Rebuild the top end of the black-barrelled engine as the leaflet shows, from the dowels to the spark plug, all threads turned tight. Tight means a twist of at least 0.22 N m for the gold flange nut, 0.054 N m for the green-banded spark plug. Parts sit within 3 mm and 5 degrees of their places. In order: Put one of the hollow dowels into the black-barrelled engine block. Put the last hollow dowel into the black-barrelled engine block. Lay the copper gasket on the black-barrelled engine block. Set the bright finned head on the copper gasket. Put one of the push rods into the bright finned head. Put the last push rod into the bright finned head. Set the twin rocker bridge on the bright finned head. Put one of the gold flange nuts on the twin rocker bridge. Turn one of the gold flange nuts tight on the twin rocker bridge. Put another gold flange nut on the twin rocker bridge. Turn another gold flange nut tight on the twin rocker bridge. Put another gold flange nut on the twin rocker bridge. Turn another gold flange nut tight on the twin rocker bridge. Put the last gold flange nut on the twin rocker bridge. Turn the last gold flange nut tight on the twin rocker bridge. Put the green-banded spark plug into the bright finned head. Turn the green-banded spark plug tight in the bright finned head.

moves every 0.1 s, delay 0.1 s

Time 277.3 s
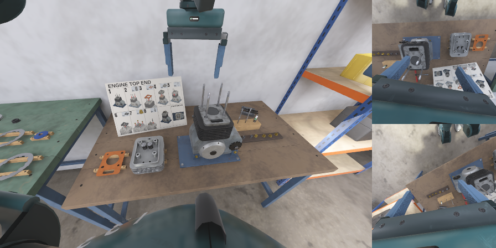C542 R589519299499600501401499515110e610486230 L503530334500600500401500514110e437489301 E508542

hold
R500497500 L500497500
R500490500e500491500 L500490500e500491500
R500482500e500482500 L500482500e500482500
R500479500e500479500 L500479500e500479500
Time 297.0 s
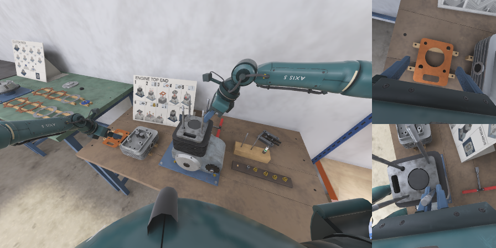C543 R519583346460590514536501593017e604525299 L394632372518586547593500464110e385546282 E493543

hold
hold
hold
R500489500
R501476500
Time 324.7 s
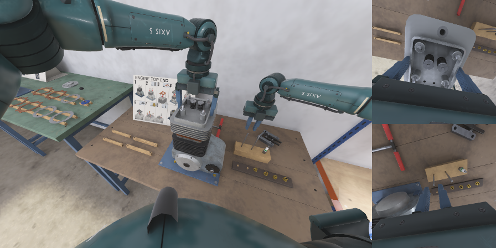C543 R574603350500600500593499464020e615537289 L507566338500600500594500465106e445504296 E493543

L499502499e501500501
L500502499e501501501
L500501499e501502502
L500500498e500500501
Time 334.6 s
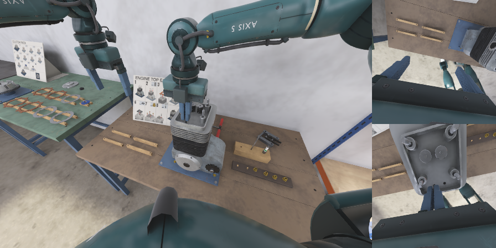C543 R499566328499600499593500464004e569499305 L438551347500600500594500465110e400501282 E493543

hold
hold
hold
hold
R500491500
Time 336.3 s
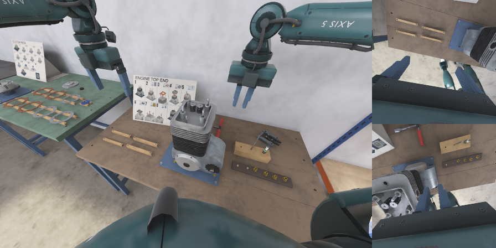C543 R547562338499600499593501464020e605507290 L438551347500600500594500465110e400501282 E493543

R549539512e522524487
R546544511
R542547511
R536548510e511528495
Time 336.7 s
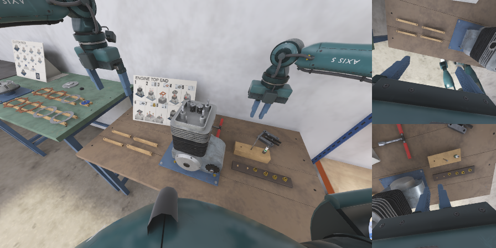C543 R570580343499600500593500464020e615519284 L438551347500600500594500465110e400501282 E493543

R531547508e509524495
R522537505
R514525503
R506513502
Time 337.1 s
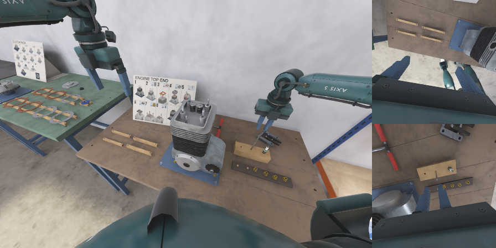C543 R583600346500600500593500464020e619528282 L438551347500600500594500465110e400501282 E493543

hold
R500500500
hold
R500501500
R500508500
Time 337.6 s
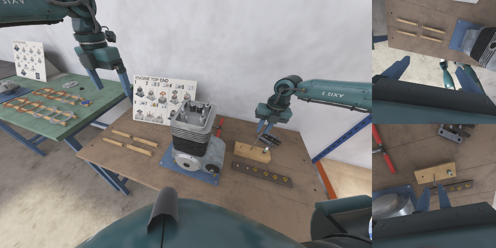C543 R585603346500600500593500464020e619529282 L438551347500600500594500465110e400501282 E493543

R500515499499500501500
R500519499
R500519499500500501500
R500514499
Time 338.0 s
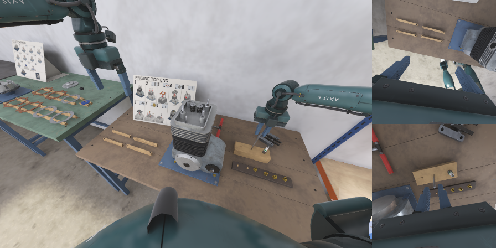C543 R585609346499600499593500464020e619531283 L438551347500600500594500465110e400501282 E493543

R501508499e501508500
R500503500
hold
hold
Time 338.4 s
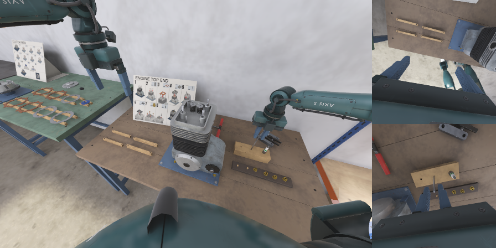C543 R585613346499600500593501464020e619534283 L438551347500600500594500465110e400501282 E493543

R500500500500500500480
hold
hold
hold
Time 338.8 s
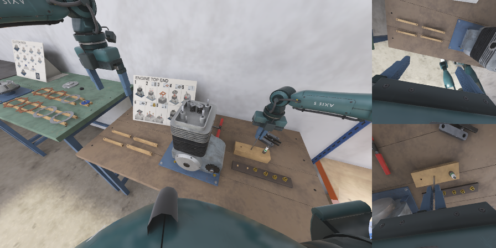C543 R585613346499600500593501464005e619534283 L438551347500600500594500465110e400501282 E493543

hold
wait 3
R500491500
R501481500
R500475500
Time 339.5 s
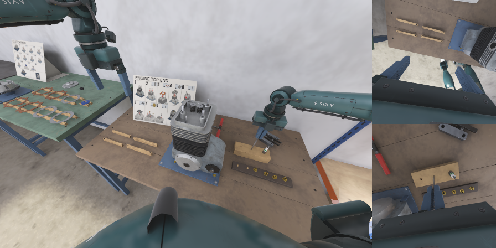C543 R585612346499600500593501464004e619533283 L438551347500600500594500465110e400501282 E493543

R498472500
R493464498
R487455496
R480447494
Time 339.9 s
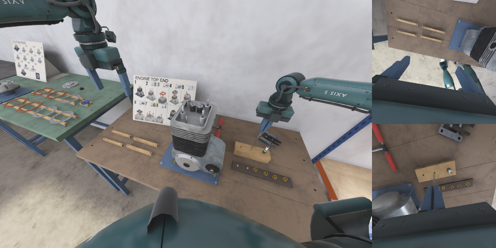C543 R584598345499600500593501464004e620530281 L438551347500600500594500465110e400501282 E493543

R474441493e493478504
R471440492
R469441491
R468444490
